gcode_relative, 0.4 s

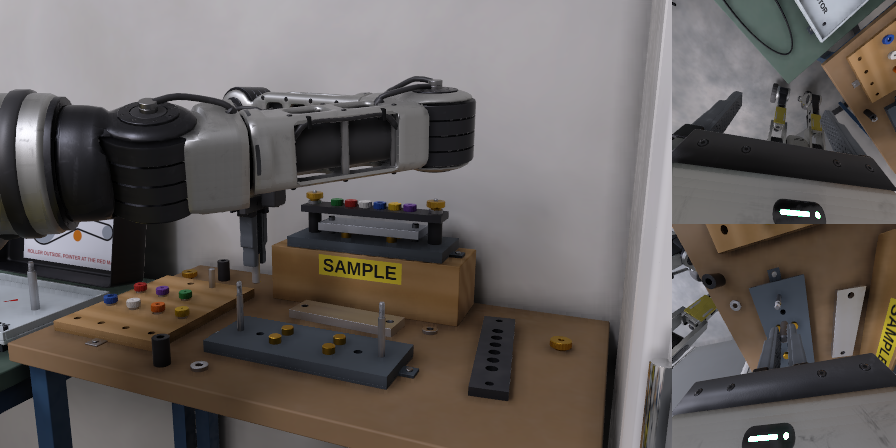R 338 -321 118, 0 0 -100, 82 -57 0, 11. L 367 167 244, 0 0 -100, 0 -100 0, 110. Base. Camera -522 -287 347, 96 -17 -21, -18 -98 0

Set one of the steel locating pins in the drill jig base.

T1 G91 G1 X-5.7 Y-2.7 Z-59.3 A0.0 B0.0 C0.0 S0.0
